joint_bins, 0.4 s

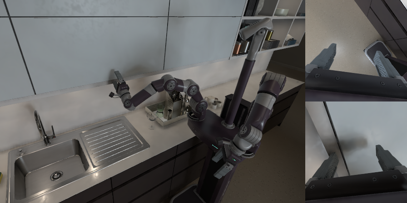R joints 18 33 28 64 57 -93 39, 523 -537 575, 0 -89 46, 0 46 89, 93. L joints 19 -8 5 135 33 37 87, 354 214 380, 34 -22 -91, -73 -67 -11, 94. Torso joints 910. Camera 933 476 1042, -50 -70 -51, -83 55 5

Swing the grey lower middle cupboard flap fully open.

129 124 124 128 128 133 121 255 127 128 128 128 128 128 129 255 128
